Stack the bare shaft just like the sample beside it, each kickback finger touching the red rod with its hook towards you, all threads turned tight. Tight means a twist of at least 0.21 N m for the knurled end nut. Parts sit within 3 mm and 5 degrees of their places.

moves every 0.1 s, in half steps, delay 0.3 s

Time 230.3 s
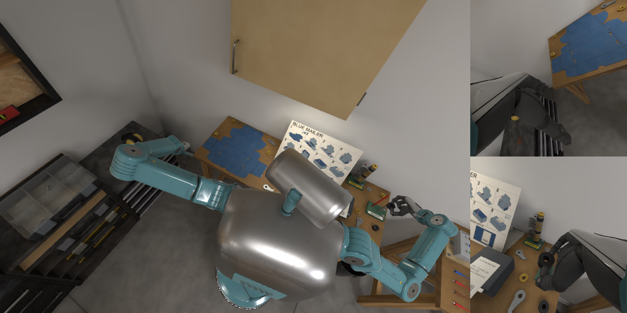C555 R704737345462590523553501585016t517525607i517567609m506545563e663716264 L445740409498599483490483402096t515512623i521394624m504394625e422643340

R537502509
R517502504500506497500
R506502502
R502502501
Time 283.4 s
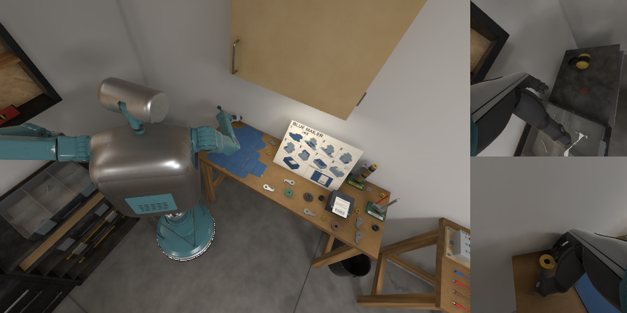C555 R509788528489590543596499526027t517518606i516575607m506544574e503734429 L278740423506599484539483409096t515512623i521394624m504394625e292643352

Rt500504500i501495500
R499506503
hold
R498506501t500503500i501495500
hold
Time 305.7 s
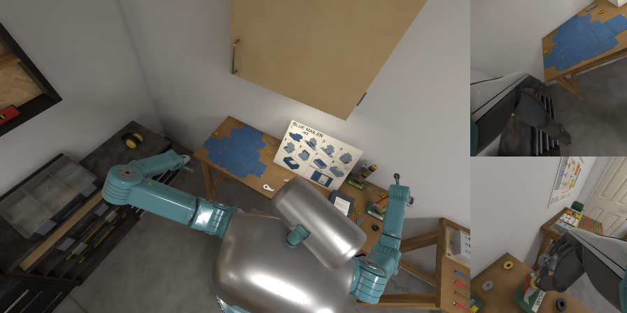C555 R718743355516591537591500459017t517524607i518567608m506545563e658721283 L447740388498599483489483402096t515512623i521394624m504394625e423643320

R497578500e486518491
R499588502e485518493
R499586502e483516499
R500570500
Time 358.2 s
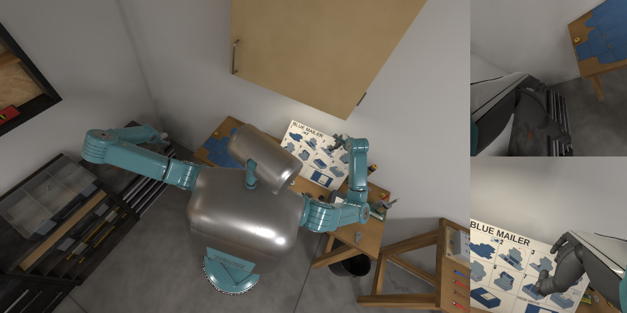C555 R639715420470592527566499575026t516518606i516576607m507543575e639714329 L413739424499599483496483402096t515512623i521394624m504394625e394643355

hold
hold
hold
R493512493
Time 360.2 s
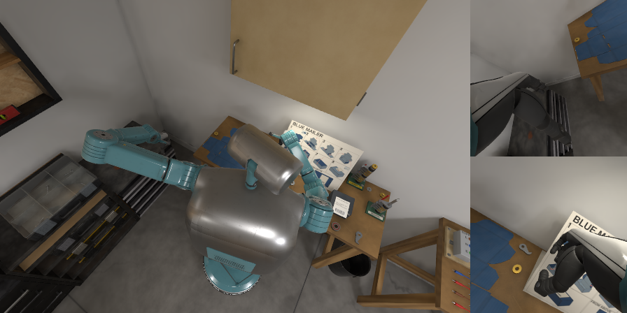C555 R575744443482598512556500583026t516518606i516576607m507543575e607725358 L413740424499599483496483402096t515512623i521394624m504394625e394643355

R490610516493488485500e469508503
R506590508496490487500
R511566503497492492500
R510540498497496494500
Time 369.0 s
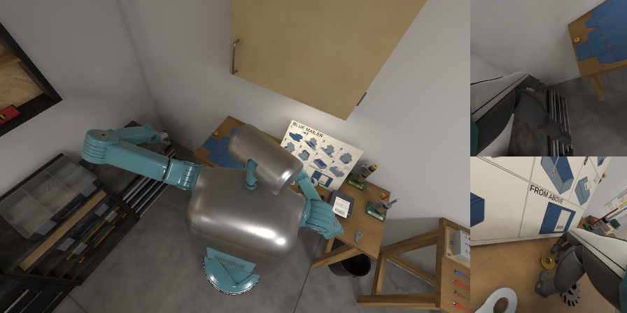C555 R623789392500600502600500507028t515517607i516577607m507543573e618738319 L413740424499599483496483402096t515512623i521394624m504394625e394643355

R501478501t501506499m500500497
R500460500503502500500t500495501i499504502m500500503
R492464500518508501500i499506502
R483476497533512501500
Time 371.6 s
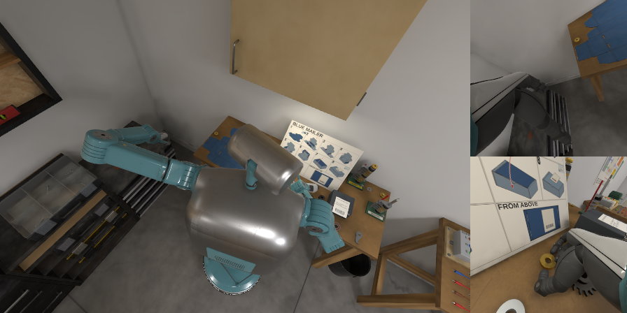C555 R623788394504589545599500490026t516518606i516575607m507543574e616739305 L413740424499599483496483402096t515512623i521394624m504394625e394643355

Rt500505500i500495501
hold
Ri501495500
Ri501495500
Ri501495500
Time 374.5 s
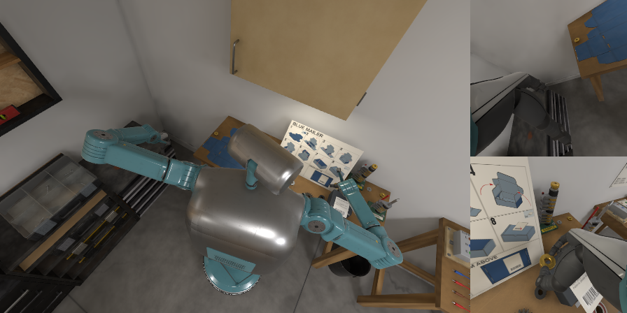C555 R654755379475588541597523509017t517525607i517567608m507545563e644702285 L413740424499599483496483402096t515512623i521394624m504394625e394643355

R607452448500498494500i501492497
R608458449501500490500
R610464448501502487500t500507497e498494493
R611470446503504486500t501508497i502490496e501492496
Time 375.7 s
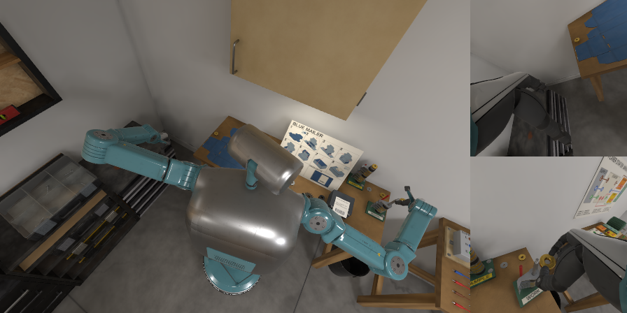C555 R718736349495590544600502506017t517525607i517567608m507545563e641698276 L413740424499599483496483402096t515512623i521394624m504394625e394643355

R500500500t500504498i501494498
hold
hold
R499506524
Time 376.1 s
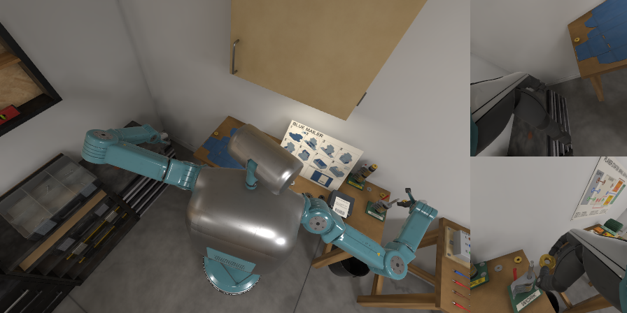C555 R720736348497590544600500506017t517525607i517568608m507545563e641699277 L413740424499599483496483402096t515512623i521394624m504394625e394643355

R495514545
R496522541e516480518
R497530523e510488513
R499530507499500501500t499505498i501492497
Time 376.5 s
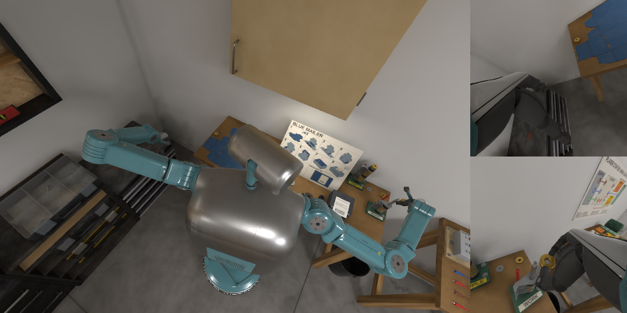C555 R719737351498590544600500506017t517525607i517568608m507545563e642698278 L413740424499599483496483402096t515512623i521394624m504394625e394643355

R499528501t499504498i501494497
R500528500
R500534500t500504498
R500550500
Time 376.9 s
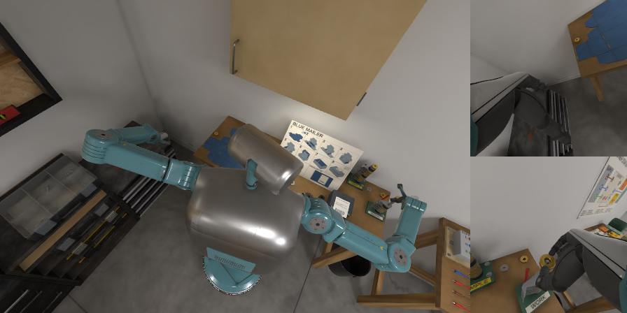C555 R719743356497590544600500506017t517525607i517568608m507545563e644696281 L413740424499599483496483402096t515512623i521394624m504394625e394643355

R500564500
R500558500
R500544500t500505497i501493497
R500524500t500504498i501494498
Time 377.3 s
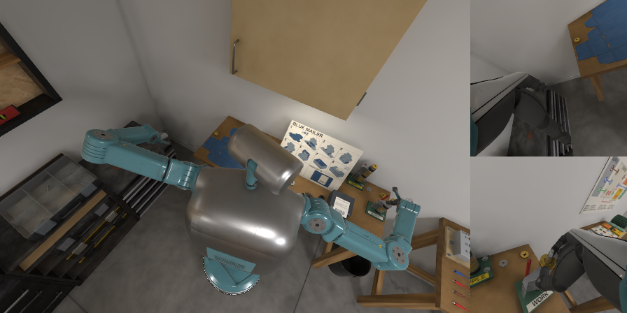C555 R718753356497590543600501506017t517525607i517568608m507545563e644698282 L413740424499599483496483402096t515512623i521394624m504394625e394643355

hold
hold
hold
Rt500502499i501497499
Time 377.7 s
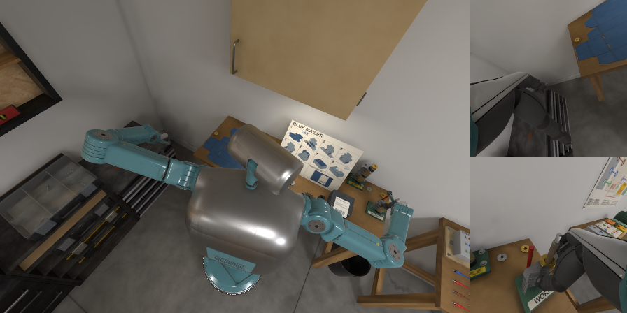C555 R718761356497590544600500506017t517525607i517568608m507545563e644701284 L413740424499599483496483402096t515512623i521394624m504394625e394643355

Rt500499500i500499500
Ri500501500
Rt500498500i500502500
Rt500498500i500503500
Rt499497500
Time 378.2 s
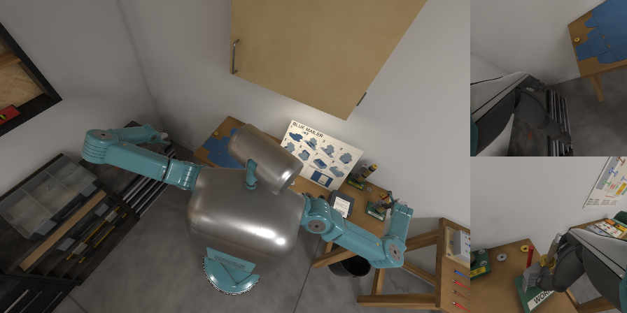C555 R718760356497590544600500506017t517525607i517568608m507545563e644701284 L413740424499599483496483402096t515512623i521394624m504394625e394643355

Rt499495500i499506500m500499504
Rm500499506
Rm500500507
Rm500500506
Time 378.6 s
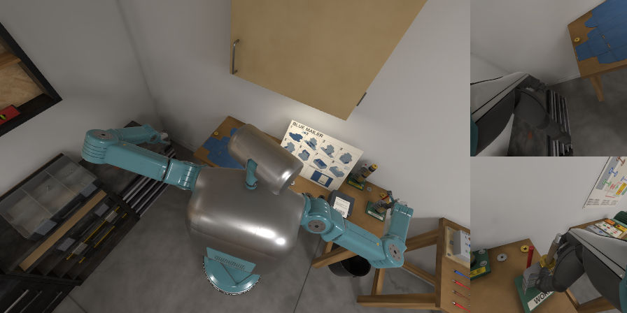C555 R718760356497590544600500506021t517522607i517571608m507545563e644701284 L413740424499599483496483402096t515512623i521394624m504394625e394643355

Rm500500505
Rm500499504
R501494487
R502482466i500500499
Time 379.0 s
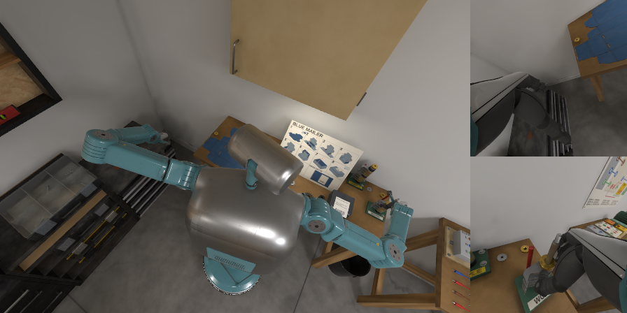C555 R719760356497590544600500506027t516518607i516576608m507544570e644701284 L413740424499599483496483402096t515512623i521394624m504394625e394643355

R491486455500506500500
R471500461500514500500e472512454
R444522463501528501500e454540450
R417536456501542501500
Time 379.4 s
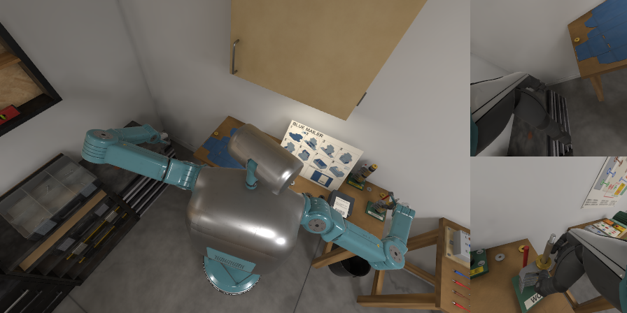C555 R719759352497590544600500506027t516518607i516576608m507543574e643700282 L413740424499599483496483402096t515512623i521394624m504394625e394643355

R399542449501550499500
R393544446501554499500
R392546448501554499500
R393550452500552500500e407566490
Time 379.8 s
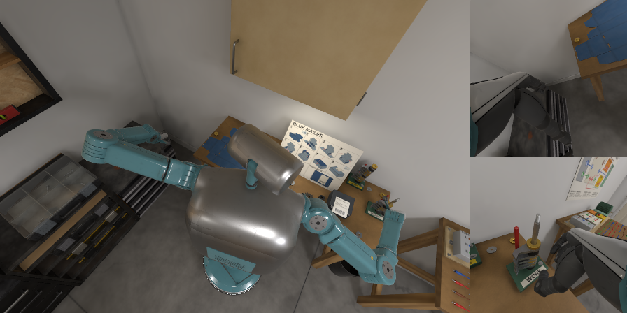C555 R708762343505590544599501486027t516518607i516576607m507543574e633709271 L413740424499599483496483402096t515512623i521394624m504394625e394643355

R406548459501546501500e421550498
R429540470501536501500
R453530479499524501500
R474518489499512501500
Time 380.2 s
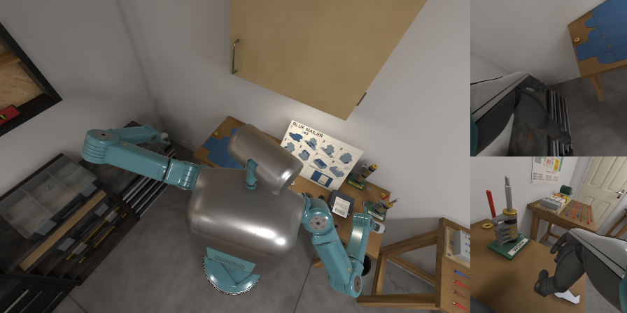C555 R686772331524589539586500449027t516518607i516576607m507543574e611725265 L413740424499599483496483402096t515512623i521394624m504394625e394643355

R489510497
hold
R499500501500500500500
hold
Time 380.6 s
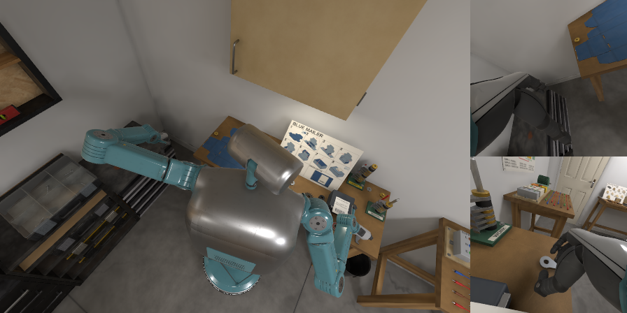C555 R675778326531589534574500433027t516518607i516576607m507543574e601731265 L413740424499599483496483402096t515512623i521394624m504394625e394643355

hold
hold
R513516490
R525532483
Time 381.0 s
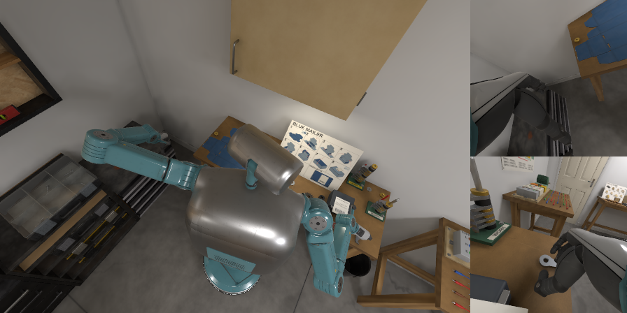C555 R675778326531589534574500433027t516518607i516576607m507543574e601731266 L413740424499599483496483402096t515512623i521394624m504394625e394643355

R527538481
R521538487e507500504
R511534491
R504526496
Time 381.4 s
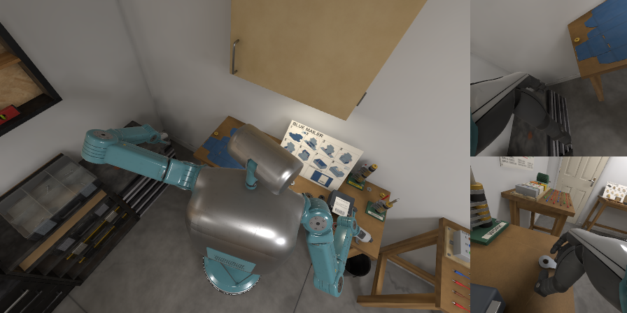C555 R678782324530589534574500433027t516518607i516576607m507543574e601731266 L413740424499599483496483402096t515512623i521394624m504394625e394643355

R500514500
R499506501499500501500
hold
hold
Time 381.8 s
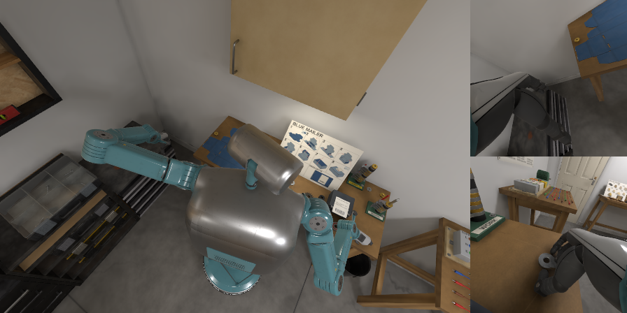C555 R680788322531589534574500433027t516518606i516576607m507543574e601732267 L413740424499599483496483402096t515512623i521394624m504394625e394643355

Rt500503500i500498501
Rt500505500i500495501
R500504500
Ri501495500
Ri501495500
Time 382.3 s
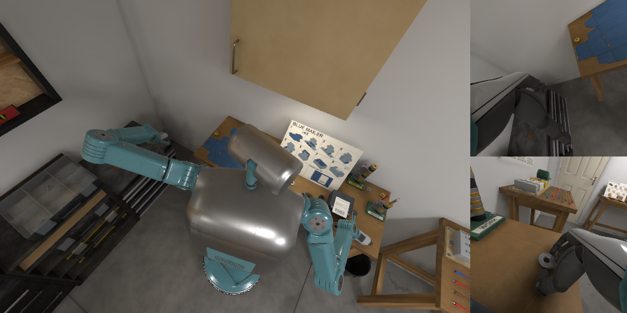C555 R680788322530589534574500433025t517519606i516575607m507543574e602732267 L413740424499599483496483402096t515512623i521394624m504394625e394643355

Ri501495500
Rt499496500i500498500
Rt499504499i500496498m500500499
Rt500510497i501491496m500500497
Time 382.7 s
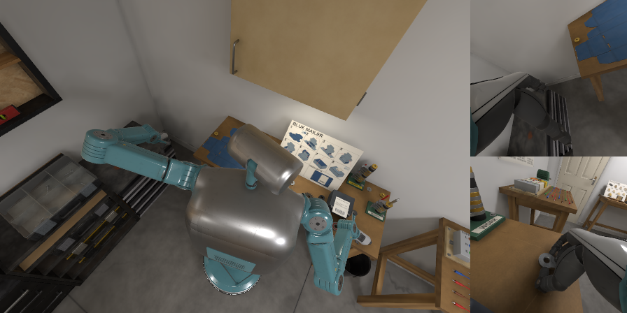C555 R680788322530589534574500433018t517523606i517569608m507543574e602732267 L413740424499599483496483402096t515512623i521394624m504394625e394643355

Rt501515496i502488494
Rm500500497
Rt501516495i503486494m500500497
Rm500500497
Rm500500497
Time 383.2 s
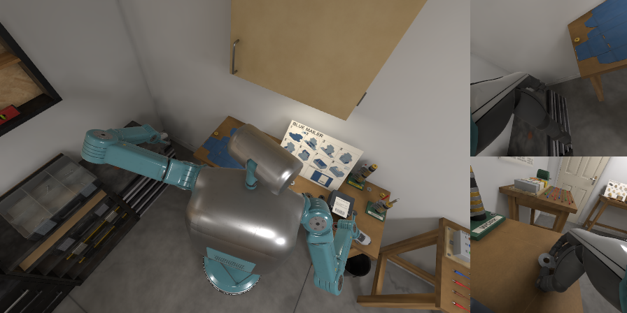C555 R680788322530589534574500433017t517524606i517567607m507543572e602732267 L413740424499599483496483402096t515512623i521394624m504394625e394643355

hold
Ri502485493m500500497
hold
Rm500500497
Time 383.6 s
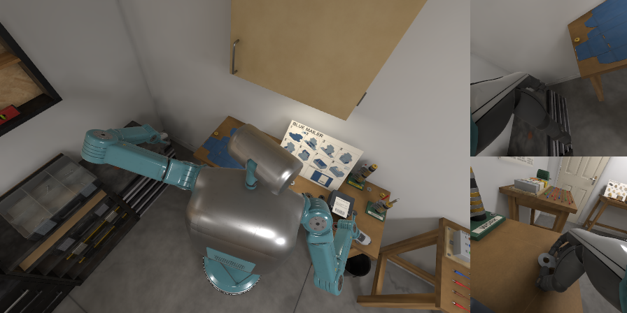C555 R680788322530589534574500433016t517524607i518567608m507543568e602732267 L413740424499599483496483402096t515512623i521394624m504394625e394643355

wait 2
R500498500m500501499
R500488500
R504472501500498500500t501513495i501487494m500501499
R509456506500496500500t501509496i500491496m500501499
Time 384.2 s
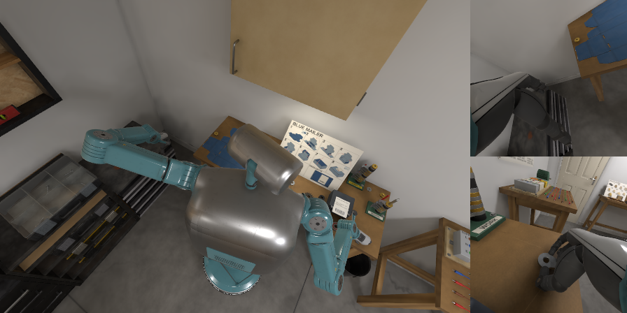C555 R680788322530589534574500433016t517524607i518567608m507543564e602732267 L413740424499599483496483402096t515512623i521394624m504394625e394643355

R519432512499492501500t501506497i500493497e534474488
R530414521499488501500t501508497i501492497e551466488
R540404528497484500500t501510496i502490496e559462496
R546404533497484500500t501511495i502489495e562464508
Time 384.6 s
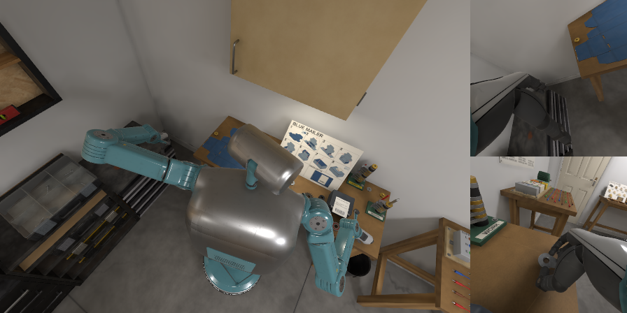C555 R681783323530589534575500434017t517524607i517567608m507545563e603731266 L413740424499599483496483402096t515512623i521394624m504394625e394643355

R553406540499484501500t501513495i502487495e568462519
R559410543497484503500t501514494i502486494e571460527
R564416546497486503500t501515494i503485493e573458534
R567422549499486501500e571454541
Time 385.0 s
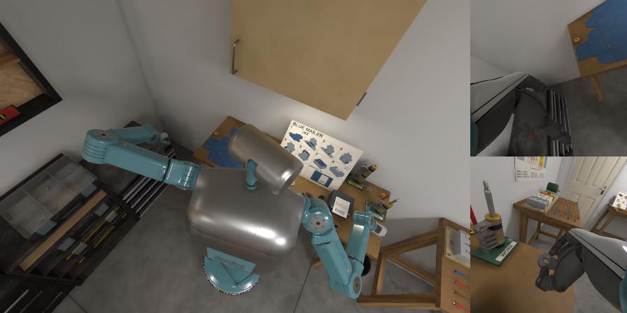C555 R689763328526590535581500442017t517525607i517567608m507545562e615723265 L413740424499599483496483402096t515512623i521394624m504394625e395643355

R571432550497484500500e566452544
R570444549499486499500e560450544
R557464539500490500500
R541480526500494500500
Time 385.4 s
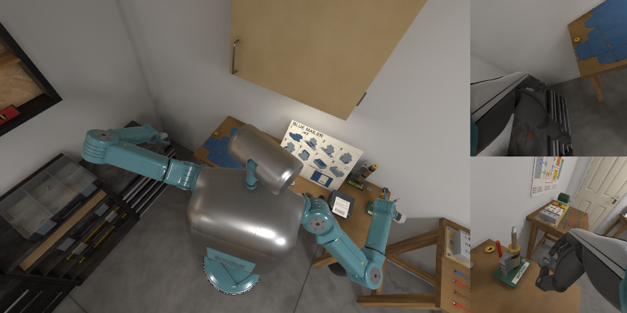C555 R702745338519591536587501452017t517525607i517567608m507545562e630714272 L413740424499599483496483402096t515512623i521394624m504394625e394643355

R524492515499496499500
R513498507
hold
hold
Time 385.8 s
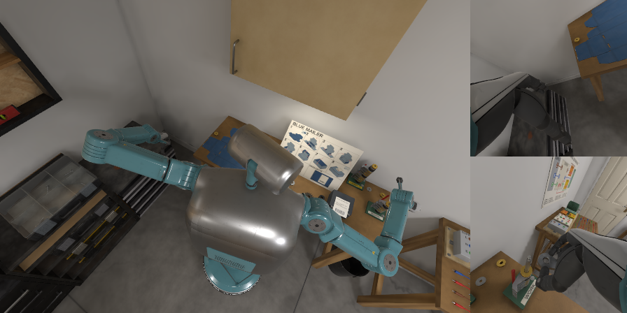C555 R714737347516591537591501459017t517525607i518567608m507545562e641705281 L413740424499599483496483402096t515512623i521394624m504394625e395643355

hold
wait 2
R506506523501500501500
R513512541
R512520534
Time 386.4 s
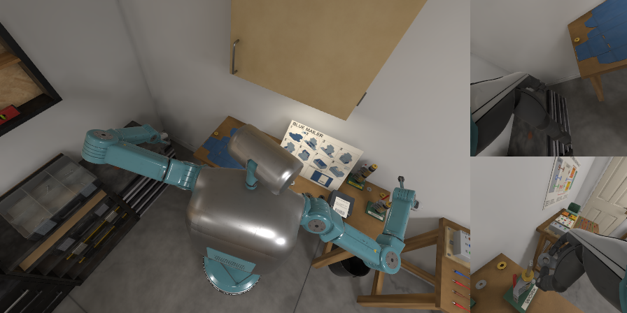C555 R716737348516592537592500460017t517525607i518567608m507545562e642704282 L413740424499599483496483402096t515512623i521394624m504394625e395643355

R506526517
R502528507
R500526503
R499526501
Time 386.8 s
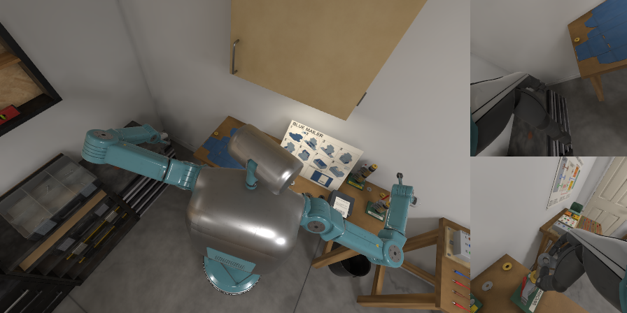C555 R718739354516591537591501460017t517525607i518567608m507545562e644701286 L413740425499599483496483402096t515512623i521394624m504394625e395643355

R500528500e496506499
R499542499e496510501
R499556499e493518504
R500554500
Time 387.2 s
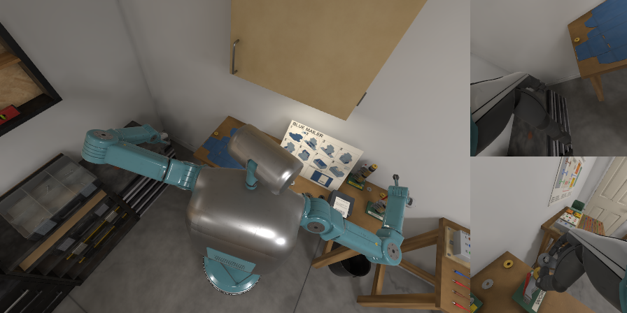C555 R718745355516591537592501460017t517525607i518567608m507545562e644703287 L413740424499599483496483402096t515512623i521394624m504394625e395643355

R500540500
R499520499
R500506500
hold
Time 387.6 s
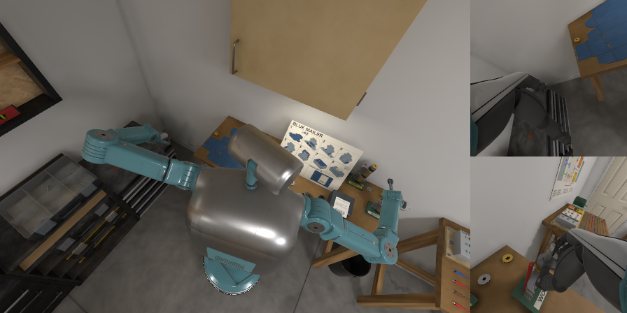C555 R718756355516591537592501460017t517525607i518567608m507545562e643706288 L413740424499599483496483402096t515512623i521394624m504394625e395643355

hold
Rt502511496i502489495
Rt500504499i500496499
Rt500499500i500501500
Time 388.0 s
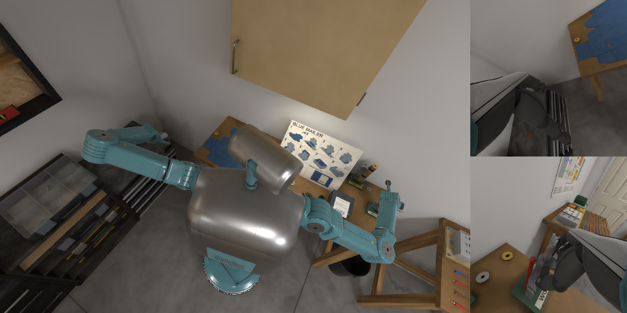C555 R718758355516591537592501460017t517525607i518567608m507545562e642708289 L413740424499599483496483402096t515512623i521394624m504394625e394643355

Rt500498500
Rt500497500i500502500
Ri500502500
Rt499495500i499507500m500499502
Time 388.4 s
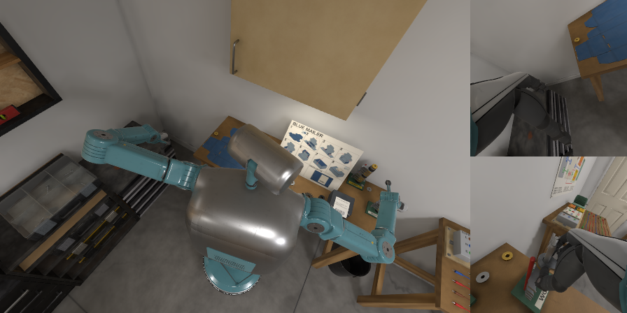C555 R718758355516591537592501460018t517524607i517568608m507545562e642708289 L413740424499599483496483402096t515512623i521394624m504394625e394643355

Ri499506499m500499506
Rt499497499m500500507
Rm500500506
Rm500500506
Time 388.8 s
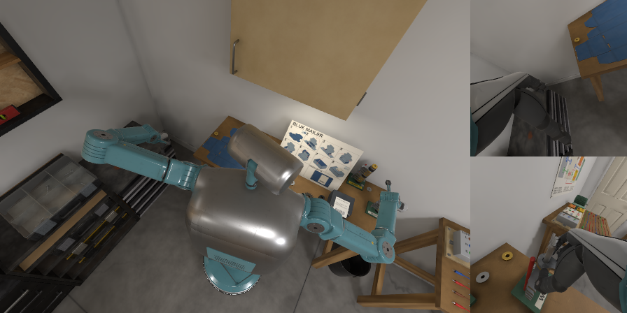C555 R718758355516591537592501460024t517520607i517573608m507544563e642708289 L413740424499599483496483402096t515512623i521394624m504394625e394643355

hold
R497500497
R486504483m499500501
R473506471500498500500
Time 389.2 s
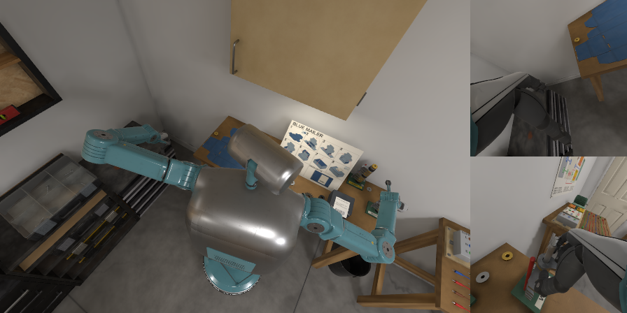C555 R718758355516591537592501460027t516518606i517575607m507544572e642708289 L413740424499599483496483402096t515512623i521394624m504394625e394643355

R459504474m500500501
R449500489
R448502513e488508486
R454500533e500504506
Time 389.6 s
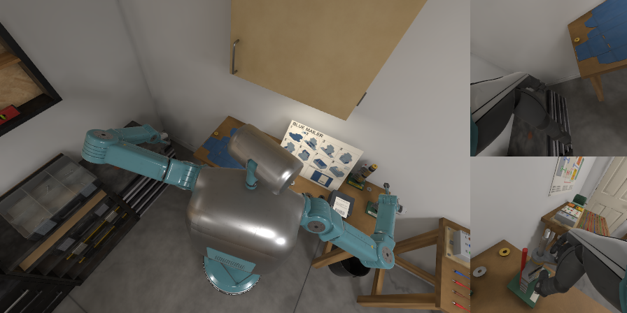C555 R714759351516591537592501460027t516518606i517576607m506544574e641708285 L413740424499599483496483402096t515512623i521394624m504394625e394643355

R468500544500500500500e507504521
R482500547e512504531
R495500537
R502500524
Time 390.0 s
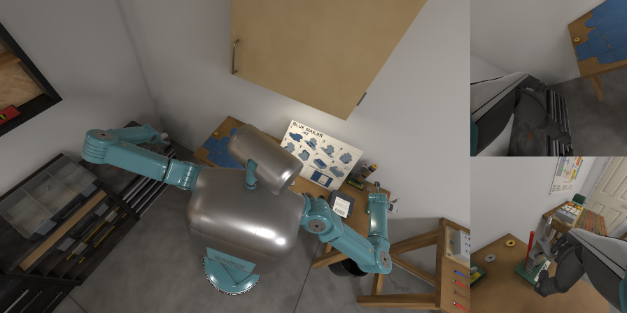C555 R703759354516591538592500460027t516518606i517576607m506544574e638710281 L413740424499599483496483402096t515512623i521394624m504394625e394643355

hold
hold
hold
R494492483
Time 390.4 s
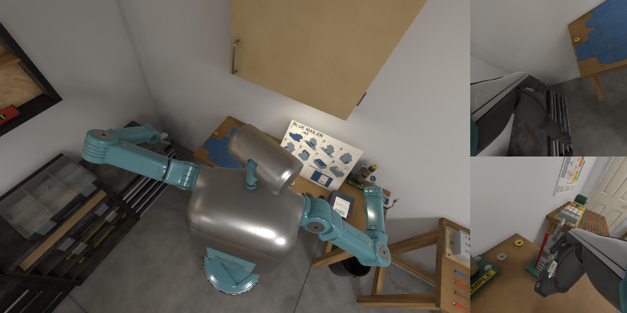C555 R702759361516591537592500460027t516518606i516576607m506544574e640711287 L413740424499599483496483402096t515512623i521394624m504394625e394643355

R485486461
R478494439
R476506427
R479516432e461506443
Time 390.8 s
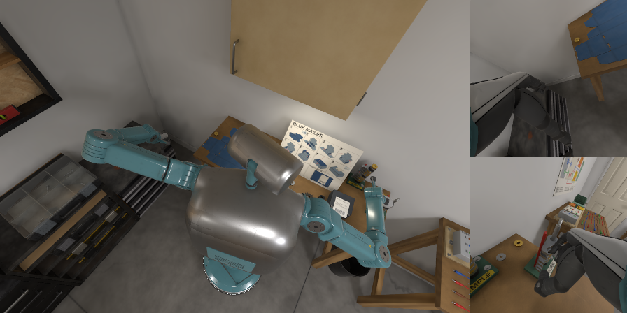C555 R702758359516591538592500460027t516518606i516576607m506544574e640710285 L413740424499599483496483402096t515512623i521394624m504394625e394643355

R485518446
R493512470
R497506492
hold
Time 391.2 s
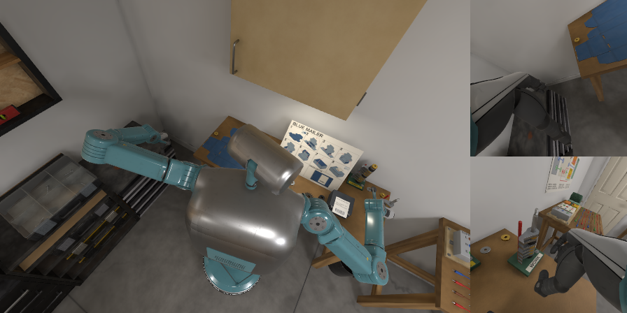C555 R697759345516591538592500460027t516518606i517576607m506544574e632711273 L413740424499599483496483402096t515512623i521394624m504394625e394643355

hold
hold
B507506494
B519516484
B530524476
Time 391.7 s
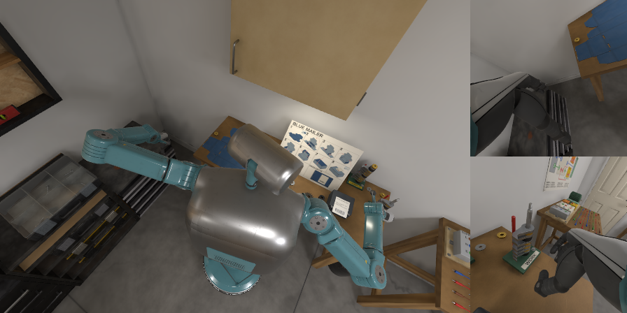C555 R696760342516591538592500460027t516518606i517576607m506544574e630712270 L413740424499599483496483402096t515512623i521394624m504394625e394643355

B533527475
B528523478
B517514486
hold
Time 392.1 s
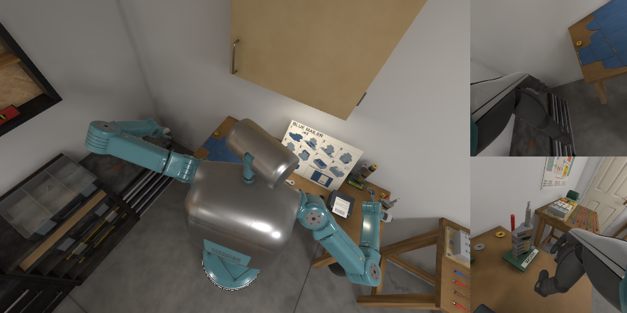C555 R694760343517591537590500457027t516518606i517576607m506544574e624712274 L414739437498599483492483402096t515512623i521394624m504394625e393643369

hold
hold
hold
hold
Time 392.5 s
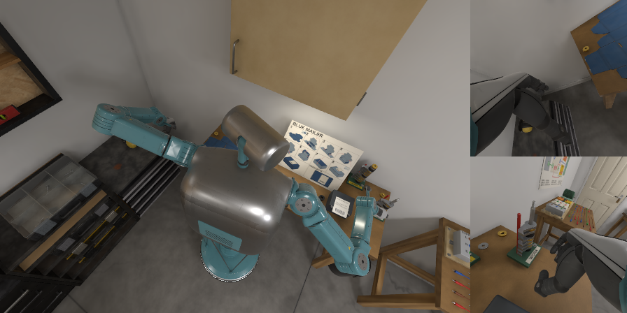C555 R691760346519591536588500452027t516518606i517576607m506544574e618712279 L416740453497598483487483402096t515512623i521394624m504394625e391643385

hold
hold
R497502469500506500500
R492504437500512500500
